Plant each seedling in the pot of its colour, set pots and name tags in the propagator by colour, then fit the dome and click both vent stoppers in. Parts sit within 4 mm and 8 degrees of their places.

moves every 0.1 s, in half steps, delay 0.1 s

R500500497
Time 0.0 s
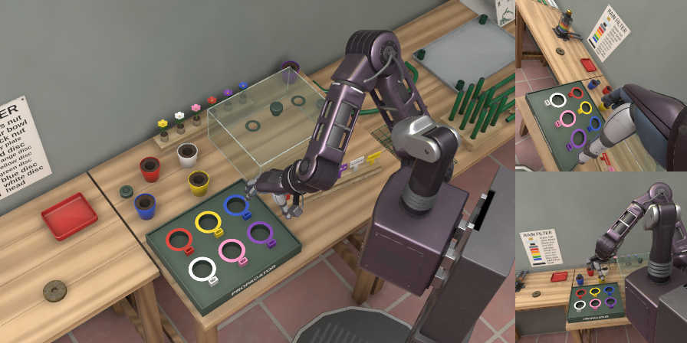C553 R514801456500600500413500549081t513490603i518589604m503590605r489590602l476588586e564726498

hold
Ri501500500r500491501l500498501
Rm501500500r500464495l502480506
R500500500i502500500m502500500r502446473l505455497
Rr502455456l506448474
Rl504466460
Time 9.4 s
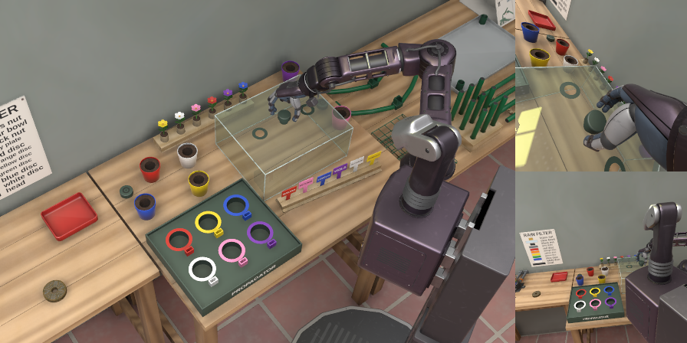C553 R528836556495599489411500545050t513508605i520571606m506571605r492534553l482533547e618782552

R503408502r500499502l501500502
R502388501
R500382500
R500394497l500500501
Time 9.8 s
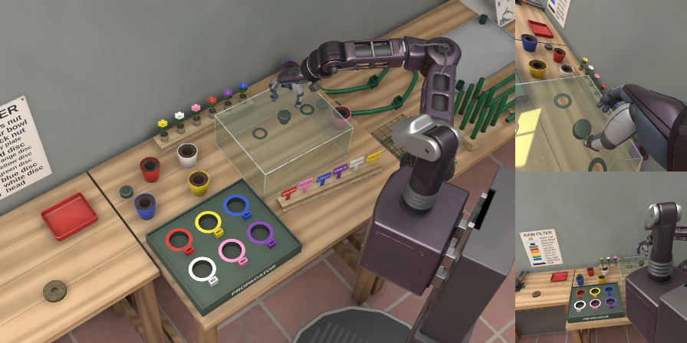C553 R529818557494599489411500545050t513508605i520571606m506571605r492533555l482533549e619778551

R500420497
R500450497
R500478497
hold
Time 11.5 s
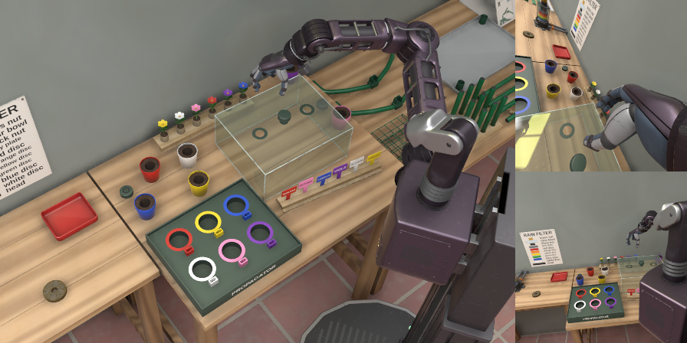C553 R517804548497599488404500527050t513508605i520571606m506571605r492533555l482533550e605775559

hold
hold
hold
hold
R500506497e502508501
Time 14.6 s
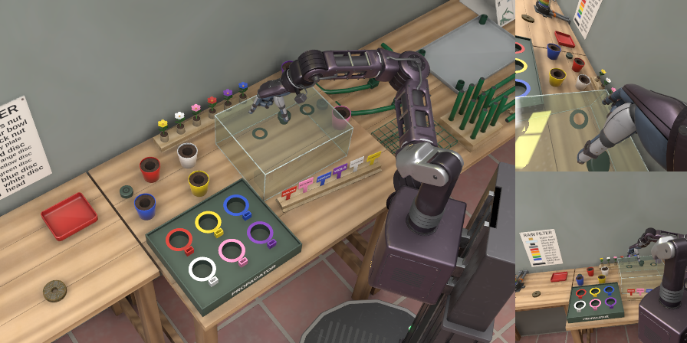C553 R517828548497599488404500527058t513490603i513586605m505536565r492533555l482533550e605799559

R497504518496506502500t500511501i500488500
R492508539494512505500t500514501m500500499
R485514575487522507500t500513500
R478520604481528511500t500511500i500492499
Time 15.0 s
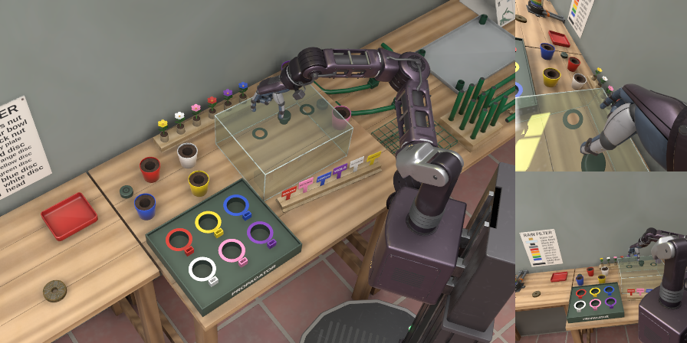C553 R515830555493599484406499534039t513503605i513573605m505537563r492533555l482533550e606800559

R472526628479536514500t500512500i500495500
R469532638479538514500t500505500i500494500
R468536640478540516500t500503500i500495500
R469542638478540516500t500502500
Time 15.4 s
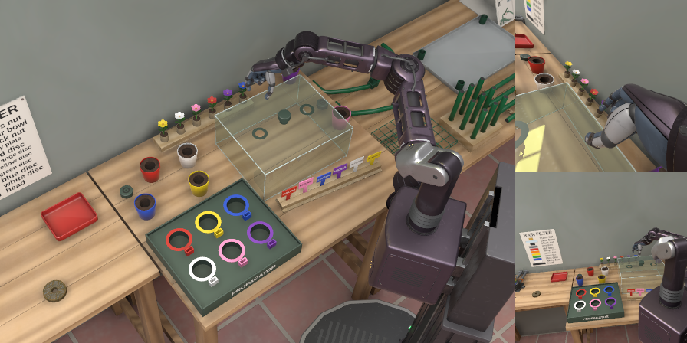C553 R509835580480594472417499555027t513512605i513567605m505537563r492533555l482533550e601803560

R474550622482536514500t500503500
R479556600484528511500t500502500i500497500
R487556563491518508500t500507499i500492499m500500498r500501499l500500499
R494550528496510505500t500502500i500498500m500500499r500501500l501500500
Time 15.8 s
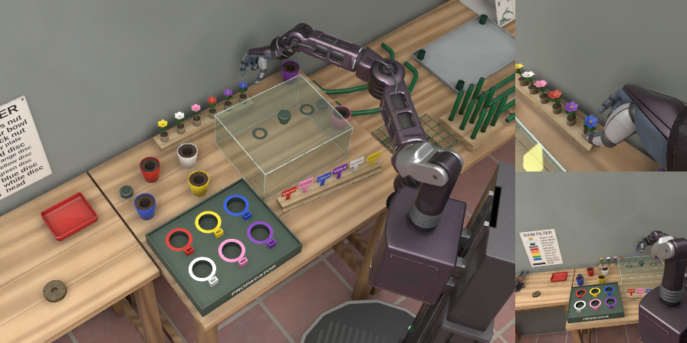C553 R504845600468588466429501570021t513515605i513562605m505537562r492533555l482533550e590807559

R499532504t499500500i500502500m500500501l501500500
Rt500498500m500500501l500500501
Rt500498500
hold
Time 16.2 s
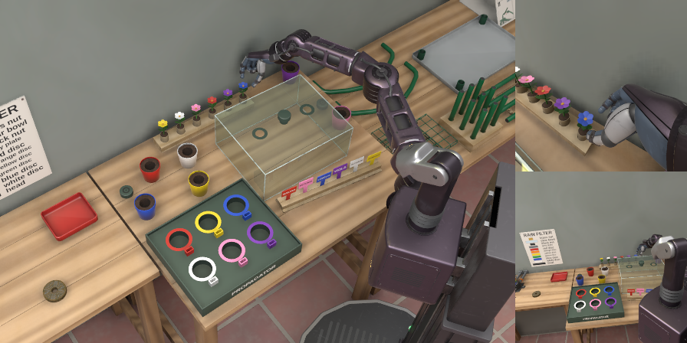C553 R504850601466588467430500571022t513515604i513564605m505537562r492534555l482533550e589809559

hold
hold
hold
R501496498
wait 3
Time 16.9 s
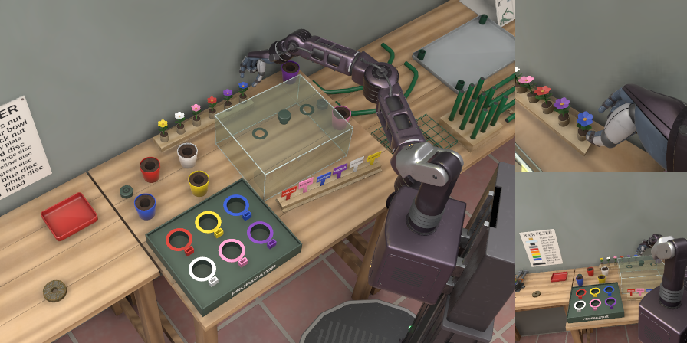C553 R504849601466588467430500571022t513515604i513564605m505537562r492534555l482533550e589809559

R499514494
R496532492e496508499
R490550487e491512498
R486556482
R485552481
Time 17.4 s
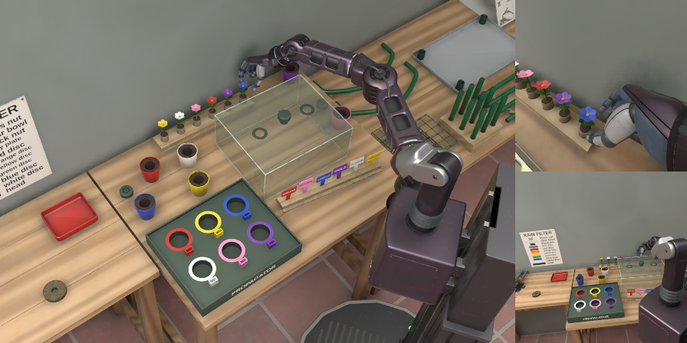C553 R503856600466588467430500571022t513515604i513564605m505537562r492534555l482533550e588811559

R488540483
R493520489
hold
hold
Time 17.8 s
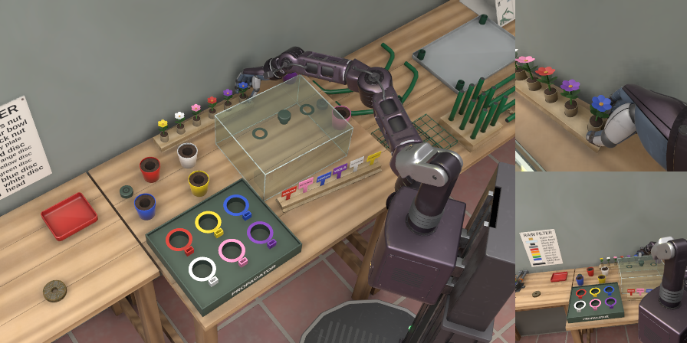C553 R501863597466588467430500571022t513515604i513564605m505537562r492534555l482533550e587813559

hold
Rt500505500i500496500
hold
Rt500505500i500496500
Rt500504500i500496500
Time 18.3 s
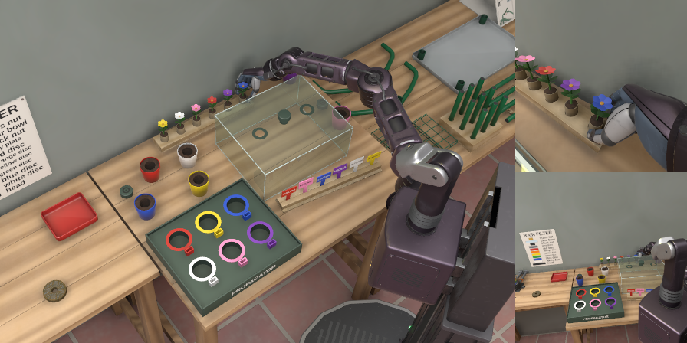C553 R501863597466588467430500571016t513519604i513560605m505537562r492534555l482533550e587813559

Rt500504500i500496500
Rt500504500i500496500
Rt500504500i500496500
Rt500504500i500496500
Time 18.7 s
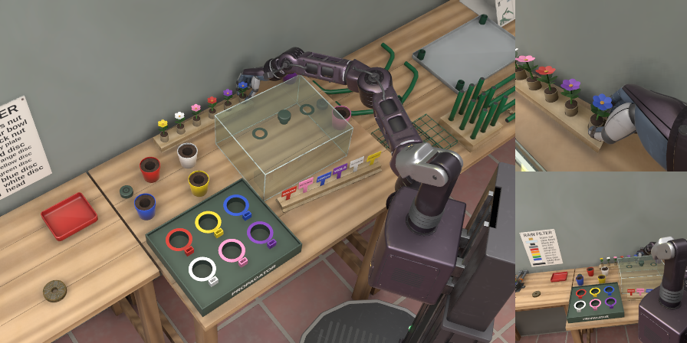C553 R501863597466588467430500571011t513523605i513557605m505537562r492534555l482533550e587813559

Rt500502499i500498499l500500499
Rt500503499i500497499m500500498r500500499l500500498
R500490497t500505499i500495499m500500497r500500498
R500470497l500500498
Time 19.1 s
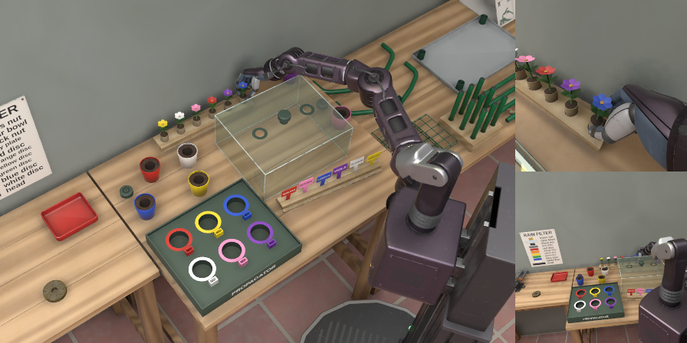C553 R501863597466588467430500571010t513524604i513556605m505537561r492534554l482533549e587813559

R501446496m500500498r499500498
R501428496
R495408486500498500500
R482384471
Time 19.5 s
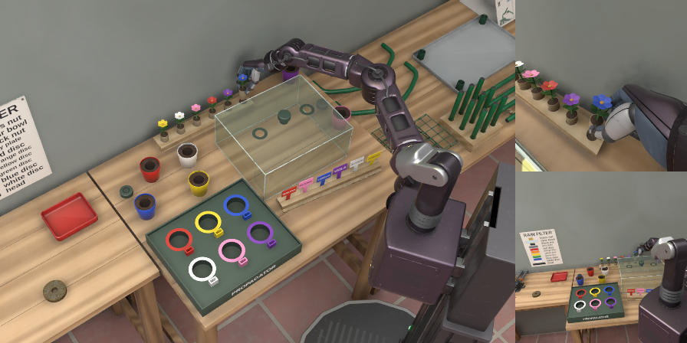C553 R500851597466588467430500571009t513524605i513555605m505537559r491534553l482533548e588808559

R466378443500496500500
R446392416500494500500e477444487
R429422389501490498500e466450482
R420454375501490498500e456456479
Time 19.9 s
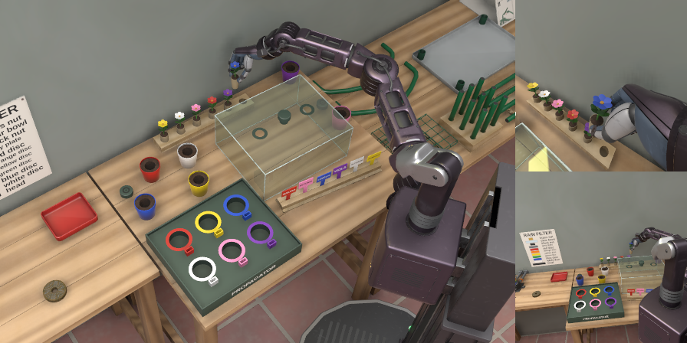C553 R491830583468588466427500569009t513524605i513555605m505537559r491534552l482533548e585798556

R416482367500490500500
R414500366497490500500
R413508367497490500500
R413514367500490500500
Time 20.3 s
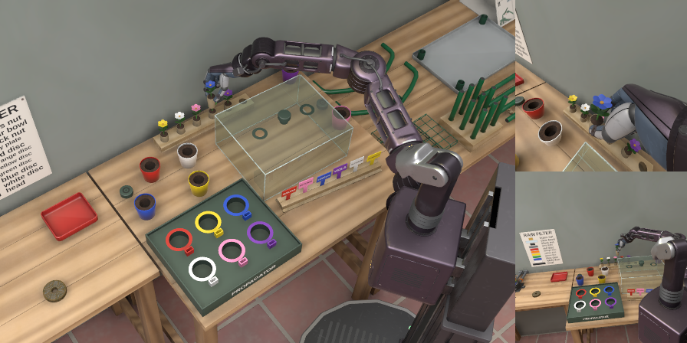C553 R475829558471588463423501564009t513525605i513555605m505537559r491534552l482533548e574793551

R414514366500490500500
R414514366500490500500e416488442
R416512367500490500500e413492433
R415514368500490500500e410500423
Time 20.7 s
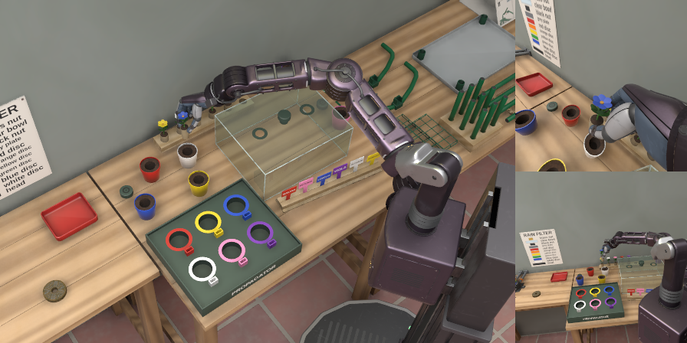C553 R459832533474588462419501558009t513525605i513555605m505537559r491534552l482533548e557791540

R416518367499490502500
R415526368499490502500
R423534380502490501500
R436544400502492501500
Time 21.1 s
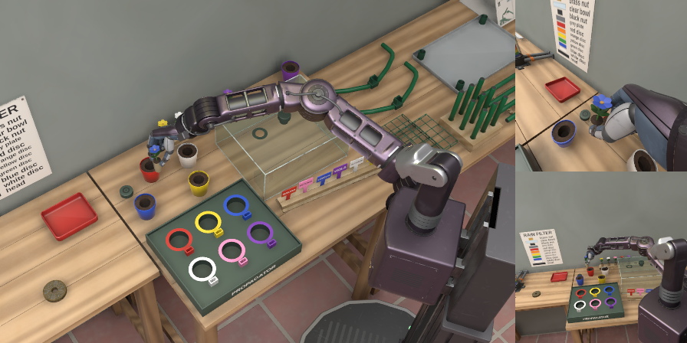C553 R443837508476588460415501553008t513525605i513555605m505537559r491534552l482533548e540795523

R459550433
R480554467499498502500
R496542489
R501522498
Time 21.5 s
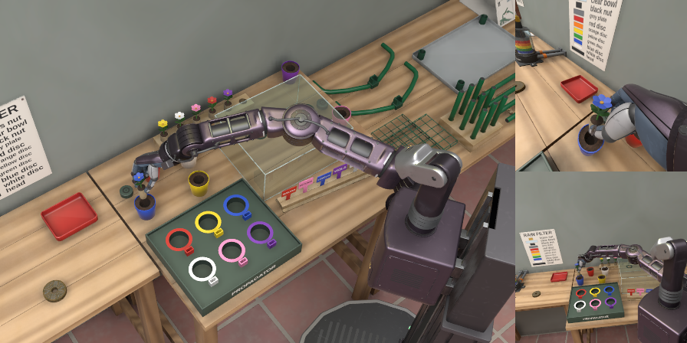C553 R437847499477588459414501551008t513525605i513555605m505537559r491534552l482533548e535802515

hold
hold
R504514498501500498500
R504530498501500496500
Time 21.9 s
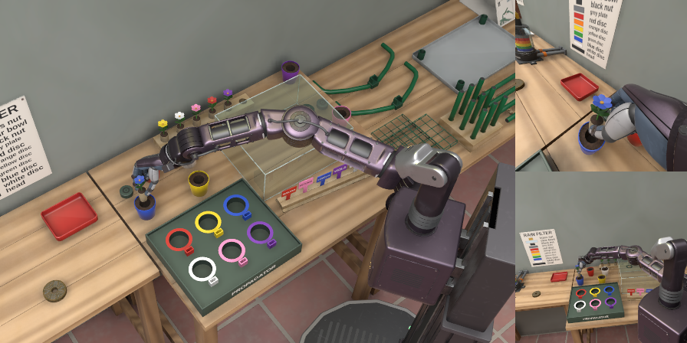C553 R437848499477588459414501551008t513525605i513555605m505537559r491534552l482533548e535803515

R504542498
R502544497
R501538498
R501528498
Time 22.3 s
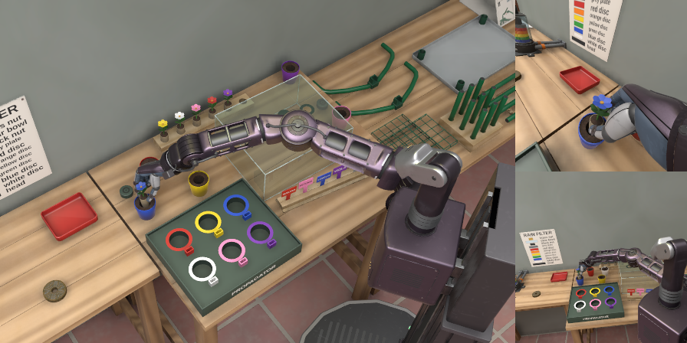C553 R438856499479589459414503551008t513525605i513555605m505537559r491534552l482533548e534807515

R501514498
Rt499504499m500500499r500500499l501501499
hold
hold
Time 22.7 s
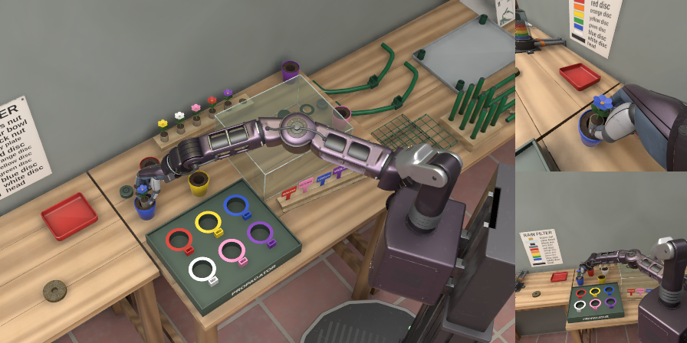C553 R438858499478589459414502551008t512525605i513554605m505537558r491534552l482534547e534808515

Rt500502500i501498500
Rt501500500i500500501m500500501r500500501l500499501
Rt500498500i500502500
Rt500496500i500504500
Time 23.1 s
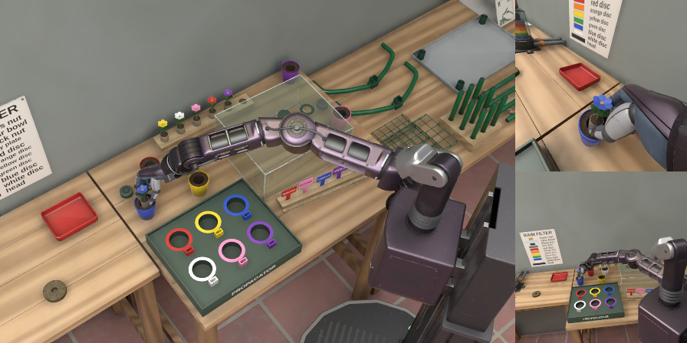C553 R438858499479589459414503551010t513524605i513555606m505537559r491534552l482533547e534808515

Rt500493500i500506499m500500501
Rt500494500i500507500m500500502r500500502l500500501
Rt499494500i499507500
Rm500500502l500500501
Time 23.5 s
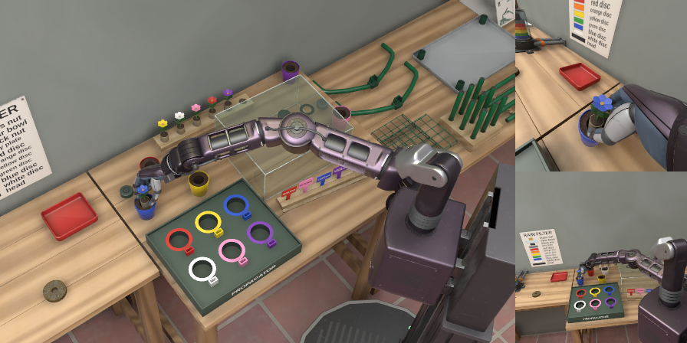C553 R438858499478589459414502551018t513518605i513561605m506537560r491534554l482533548e534808515

R503490502i499505500m500500502r500500501l501500501
R507472511r500500501
R511448519i500502500
R514428521t500501500i500497500l500500501
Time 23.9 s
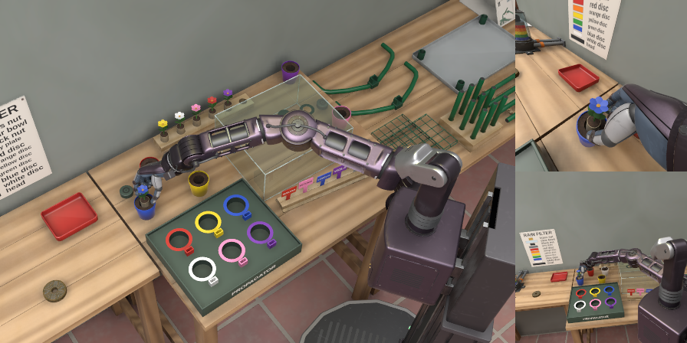C553 R438854501478589459414502551023t512515605i512565605m506537562r491534555l482533549e535806517

R521420532500502500500t500502500
R533420548500504500500
R550432576500506500500i500498500e554448562
R565452603500508500500
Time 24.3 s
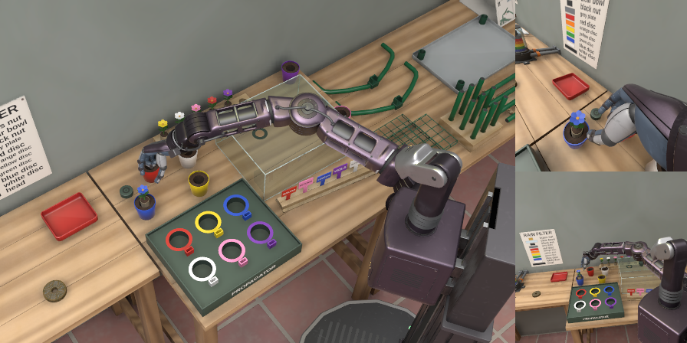C553 R444839510477589460415502553019t512517605i512562605m506537562r491534555l482533550e541796525

R575472621500510500500
R581488628502510501500
R582496626502510501500
R580502625502510501500
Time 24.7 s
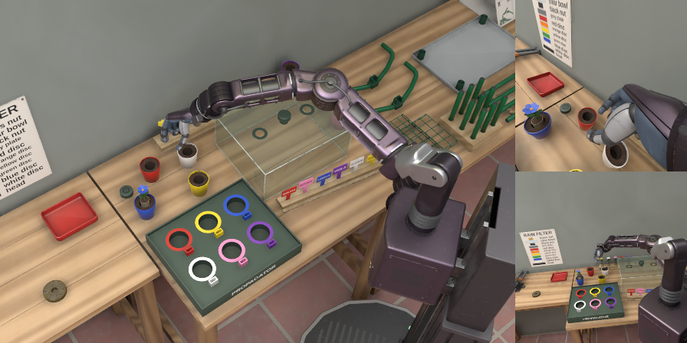C553 R458836535474589462419501558019t512517605i512561605m506537562r491534555l482533550e557793541

R579504627500512500500
R579504627500512500500
R579506627500512500500e569518541
R579508627502510501500e563516533
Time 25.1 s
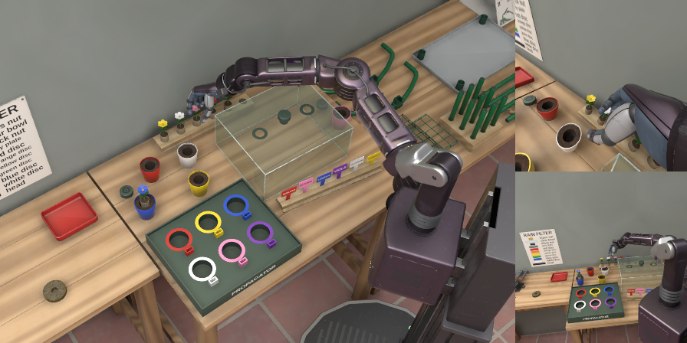C553 R473837560471588464423501564019t512517605i512561605m506537562r491534555l482533550e571797551

R579510627502510501500e554522529
R579514624502510501500
R573524615500510500500
R563536599500508500500
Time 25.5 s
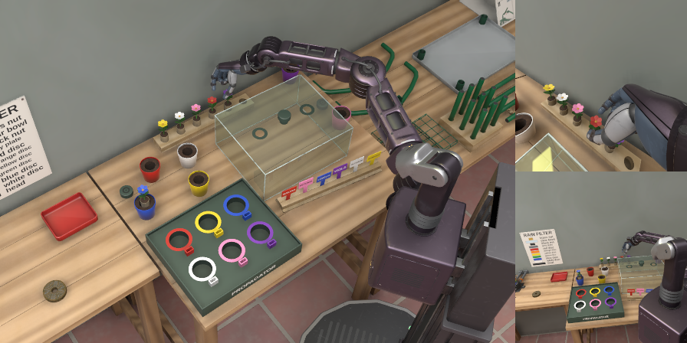C553 R488840584468588466428500569019t512517605i512561605m506537562r491534555l482533550e581802556

R541544567500506500500
R522546534
R508536509503502500500
R503520500
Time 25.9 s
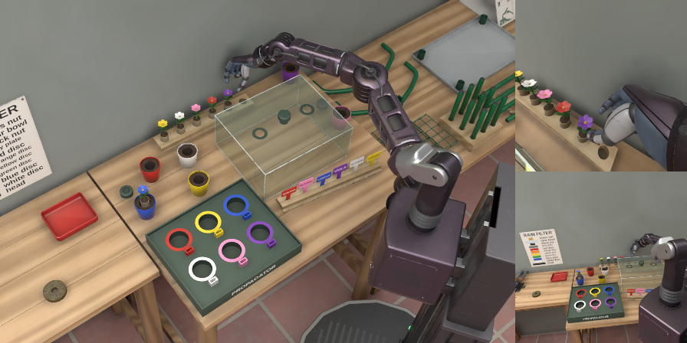C553 R493849593467588467430500571019t512517605i512561605m506537562r491534555l482533550e582807557

hold
hold
hold
R498514493t500498500i500502500
R495532491
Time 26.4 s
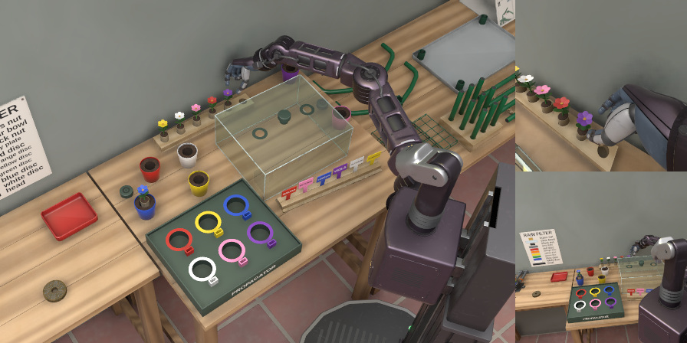C553 R493850593467588467430500571019t512517605i512561605m506537562r491534555l482533550e582808557

R491552485499500502500i500502500
R486558482
R486552482
R488540483
